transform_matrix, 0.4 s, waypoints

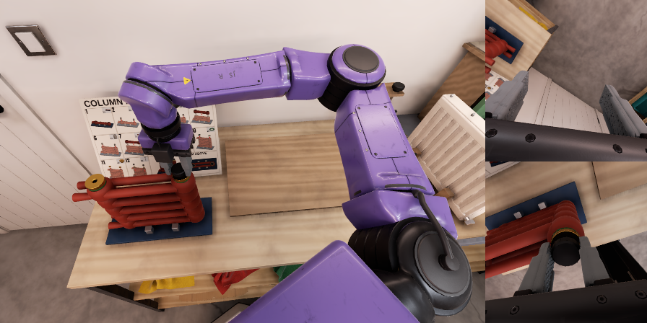R 460 -87 270, 0 0 -100, -60 -80 0, 35. L 469 372 460, 0 0 -100, 0 100 0, 94. Base. Head -33 52. Camera 114 -42 695, 52 -34 -79, -54 -84 0
right matrix: 0.800 -0.599 0.001 0.460 -0.599 -0.800 -0.001 -0.087 0.002 0.000 -1.000 0.270; gripper: 0.035
left matrix: -1.000 0.000 -0.001 0.469 0.000 1.000 0.000 0.372 0.001 0.000 -1.000 0.460; gripper: 0.094
base: 0.000 0.000 0.000
head: -0.574 0.902

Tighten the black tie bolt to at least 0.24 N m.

right matrix: -0.096 -0.995 0.000 0.460 -0.995 0.096 -0.003 -0.086 0.003 0.000 -1.000 0.271; gripper: 0.026
left matrix: -1.000 0.000 0.001 0.469 0.000 1.000 0.000 0.372 -0.001 0.000 -1.000 0.460
head: -0.572 0.901
